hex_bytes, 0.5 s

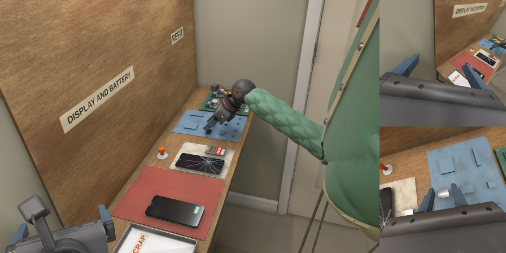R 35 631 973, -60 77 22, 34 0 94, 41. L -231 383 317, -41 38 83, 91 13 39, 110. Base. Camera 665, -3 55 84, 100 6 0

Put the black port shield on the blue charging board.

7E07D7820800800800A10802802807800800800000800800800
